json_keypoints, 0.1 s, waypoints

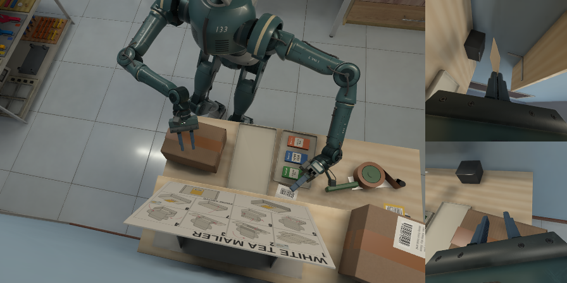R 535 136 181, 60 46 -66, 65 -76 6, 32. L 471 568 156, 94 -34 -1, 3 4 100, 0. Base. Camera 777 483 1228, -28 -24 -93, -51 86 -7
{"right": {"points": [462.9, 81.5, 259.6, 517.8, 156.2, 179.0, 551.6, 116.3, 182.1]}, "left": {"points": [357.8, 608.3, 157.3, 471.1, 568.5, 166.1, 470.5, 567.7, 145.7]}, "base": [0.0, 0.0, 0.000]}

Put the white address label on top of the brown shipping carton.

{"right": {"points": [460.7, 61.4, 270.6, 503.5, 135.9, 184.0, 536.7, 107.4, 187.1]}, "left": {"points": [369.2, 564.9, 161.4, 467.3, 496.7, 177.5, 467.5, 495.4, 154.3]}, "base": [0.0, -0.2, 0.000]}
